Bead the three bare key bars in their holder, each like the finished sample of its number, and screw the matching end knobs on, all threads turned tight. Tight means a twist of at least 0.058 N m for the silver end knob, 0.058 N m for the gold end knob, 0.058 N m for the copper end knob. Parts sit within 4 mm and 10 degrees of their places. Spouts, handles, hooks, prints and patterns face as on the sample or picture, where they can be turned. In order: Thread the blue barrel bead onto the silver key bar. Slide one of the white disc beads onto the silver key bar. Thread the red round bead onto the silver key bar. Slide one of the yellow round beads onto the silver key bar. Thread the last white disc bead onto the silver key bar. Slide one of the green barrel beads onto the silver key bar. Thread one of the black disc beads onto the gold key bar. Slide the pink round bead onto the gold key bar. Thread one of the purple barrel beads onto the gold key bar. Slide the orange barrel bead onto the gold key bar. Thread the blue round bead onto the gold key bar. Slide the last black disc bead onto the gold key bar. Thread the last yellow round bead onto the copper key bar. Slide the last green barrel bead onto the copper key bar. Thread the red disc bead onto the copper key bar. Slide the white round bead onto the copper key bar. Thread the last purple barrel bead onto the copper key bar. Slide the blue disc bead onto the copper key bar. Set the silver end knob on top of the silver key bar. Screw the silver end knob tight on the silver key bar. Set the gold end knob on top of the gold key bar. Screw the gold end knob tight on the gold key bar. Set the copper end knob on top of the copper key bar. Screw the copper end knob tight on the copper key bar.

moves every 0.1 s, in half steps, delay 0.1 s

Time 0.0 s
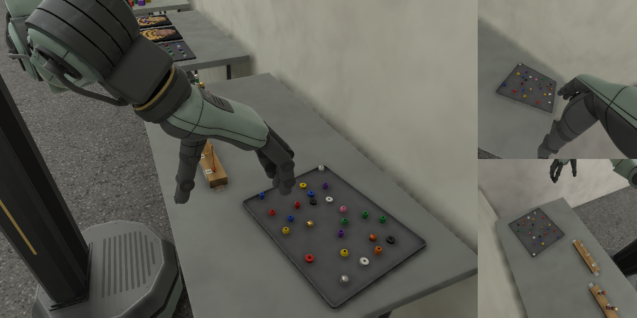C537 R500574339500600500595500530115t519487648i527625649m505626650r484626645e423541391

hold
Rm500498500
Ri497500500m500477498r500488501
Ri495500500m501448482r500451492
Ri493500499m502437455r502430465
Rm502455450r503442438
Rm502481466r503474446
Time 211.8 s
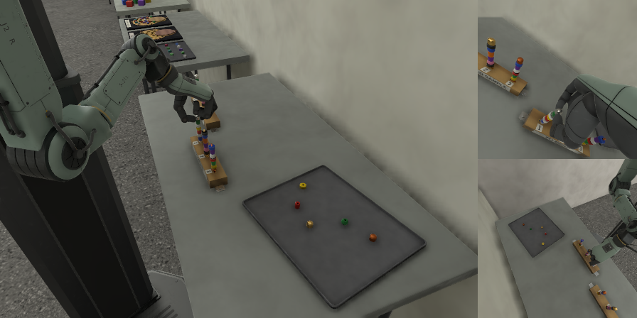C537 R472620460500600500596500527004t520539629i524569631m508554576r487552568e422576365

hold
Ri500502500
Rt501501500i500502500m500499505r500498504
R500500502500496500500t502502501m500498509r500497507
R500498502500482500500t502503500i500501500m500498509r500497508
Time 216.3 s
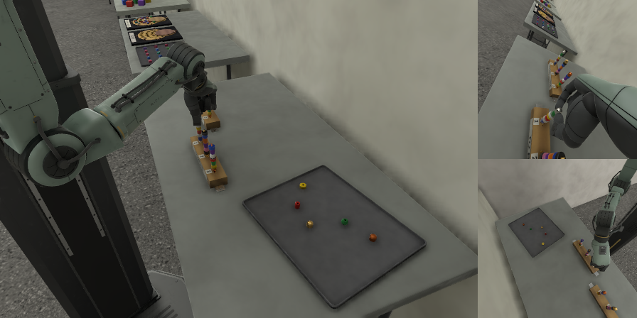C537 R472621461500600500518500598000t519542628i526567629m508553577r487551568e421576364

R498506498500556500500
R498506498500556500500
R498506498500554498500
R498506498498554498500
R498506498498556500500
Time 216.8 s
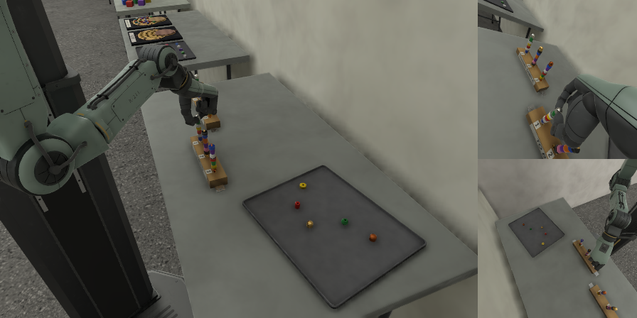C537 R472621460500600501564500576000t519542627i526567629m508554576r487551567e418576358

R498506500498558500500
R498506500498558500500t508518491
R498502500498552500500
R498498500498544500500
R498496500498530500500
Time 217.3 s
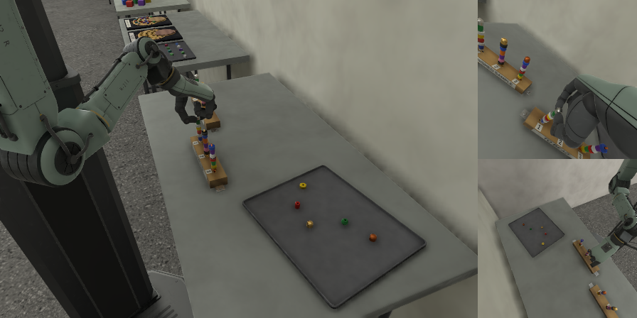C537 R472621460500600501593500536000t520542628i526567629m508554576r487551567e421576362

hold
R500498502
hold
hold
Rt506518491i502485492
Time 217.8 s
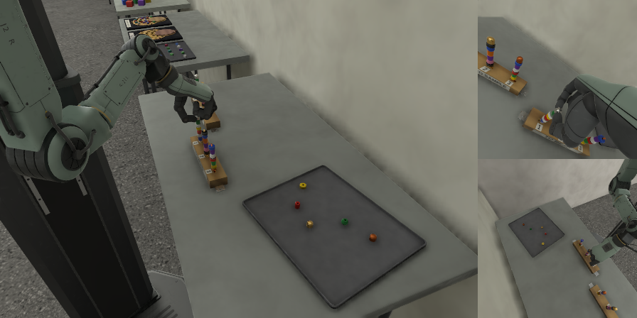C537 R472620460500600500596500527000t522542628i526568630m508554576r487551567e422576365

Rt503509496i500493497
Rt499500500i501500500
Rt499500500
Rt500500499i501500499
Rt501500499i501500499
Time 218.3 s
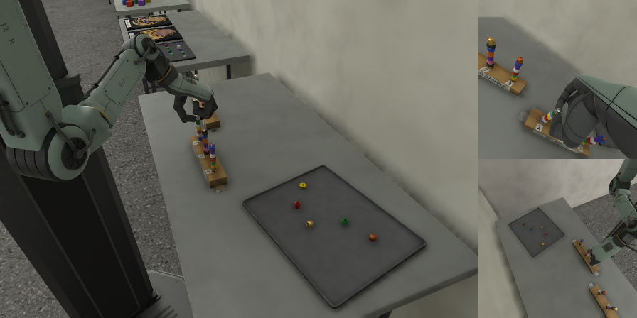C537 R471620460500600500596500527003t521540629i525569630m508554576r487551567e422576365

Rt501499499i500501499
Rt501498500i500502500
hold
R500498500500490500500
R500496500500476500500t500501500i500502500m500499503r500499502
R502498500500460500500i499502500m500498508r500498506
R502498502500448500500t500502500m500498509r500499508
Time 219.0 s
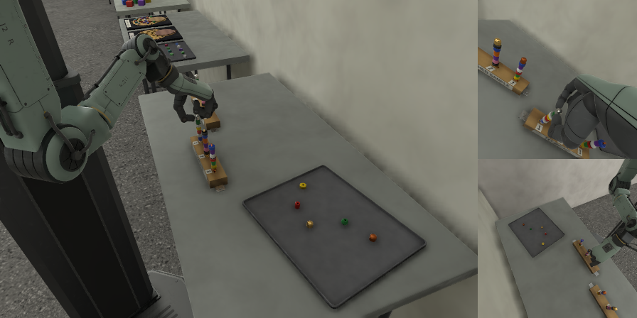C537 R471620460500600500594500535006t522537628i526572630m508554576r487551567e421576364

R502500502502442500500m500500507r500499507
R502500502502442500500
R502500500502446500500t500501500r500499502
R500500500500446500500
R500500502500446500500
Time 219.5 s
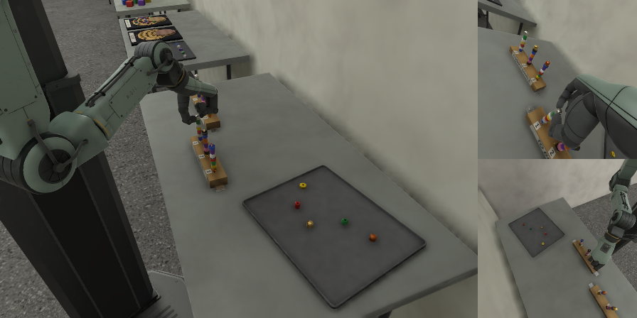C537 R472620461500600500564500577005t522538629i525573630m508553586r487549576e418576358

R501498504502446500500t500501500
R502500502502446500500
R500500502500444500500
R500500502500440502500i499500501
R500500502498436502500
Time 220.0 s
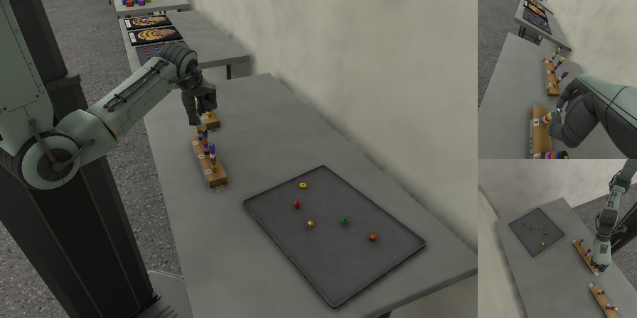C537 R472620461501600500516500599005t523539629i525573630m508553586r487549577e420576363

R502500502500446500500
R502500502500472502500
Rt499502499
hold
Rt500501500i501497500m499500504r500500503
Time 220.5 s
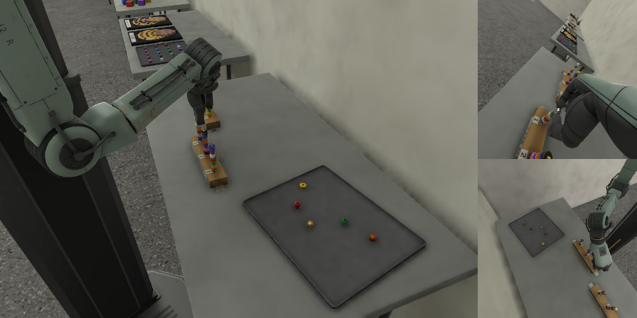C537 R472620461500600500480500598005t522539629i524573631m508553586r487549577e426576370

Rt501500500i500495500
Ri500495500
Ri501495500
Rt500503498i501497498
Rt501511495i502492495m500500497r500500497
Rt502518492i503486491m500499496r500500496
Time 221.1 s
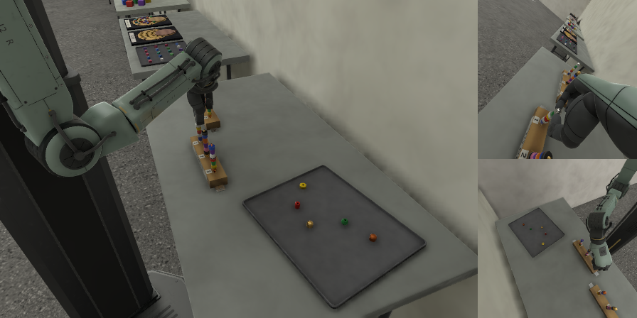C537 R472620462500600500480500598003t523538629i525568631m508553590r487549580e426576370

Rt502519491i503484490
R498500500500506500500t502519491i500483490m501500496r500500497
R500506500500522498500m501500496r500500497
R502508500500536500500m500500496r500500497
R502508498498548500500i503484491m500500496r500501497
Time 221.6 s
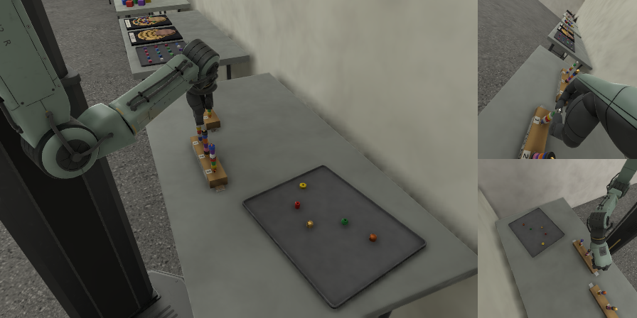C537 R471620461500600500487500599000t521541628i525567630m508552584r487549574e424576368

R502508498498556500500t506519490m500500496r500501497
R505508497498560500500
R505508497498558500500m500501497r500501497
R505508497498556498500
R505508495498556498500
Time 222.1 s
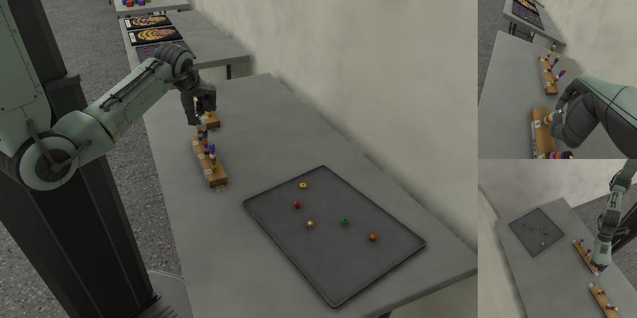C537 R471620461499600500532500595000t520540628i525567629m508552579r487550570e418576360

R505508493498556500500t506521489i503485492m500501499r500501498
R505506493498556500500
R505506491498556500500
R505508491498558502500
R506506489498558502500
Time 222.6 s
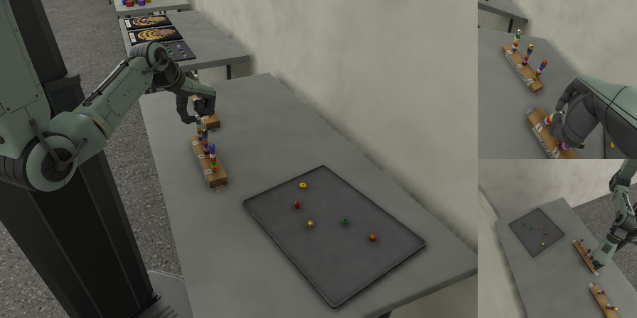C537 R471621462501600501578499563000t521540629i525566629m508554576r487551567e419576359

R504502488498550500500
R504498486498540500500
R504498486500526500500
Rt500516492i503486493
hold
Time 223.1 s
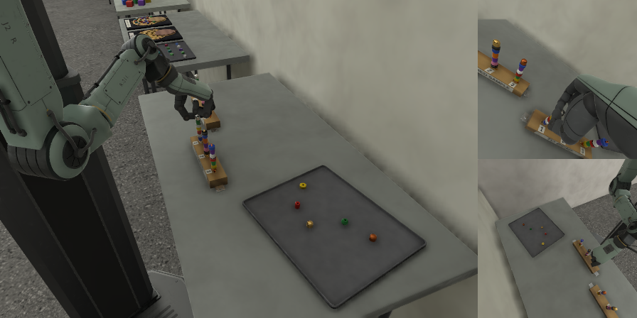C537 R471621462501600500596499528000t527547626i526562628m508554576r487551567e422576366

hold
R501500496500500500500t498516491i503486491
hold
Rt498516491i503486492
hold
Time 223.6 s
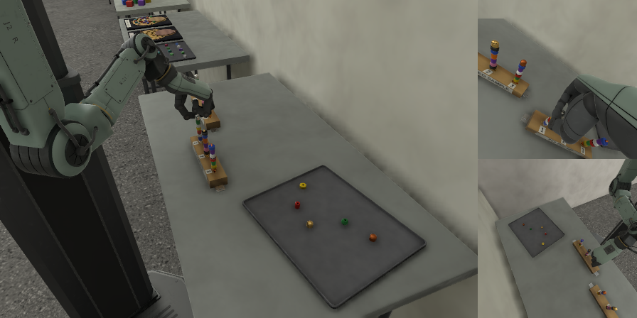C537 R471620462501600500596499527000t527548627i526560628m508554576r487551567e422576367

Rt499517490i503485491
R500500498t499518490
Rt499517490i503486491
hold
Rt499516489i503487490
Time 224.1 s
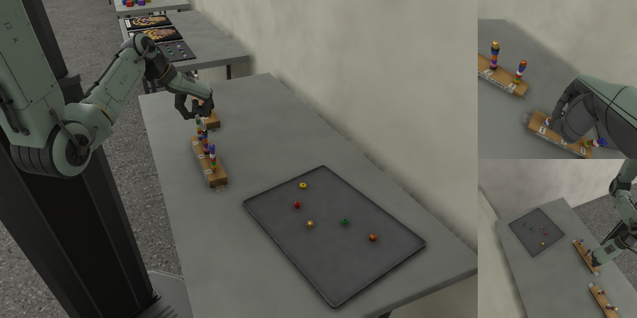C537 R471620463501600500596499527000t526548628i526560629m508554576r487551567e422576367

Rt499515489i503488490
R500500500i503489491
Rt499514490
Rt499513490i503489492
Rt499512490i503490492
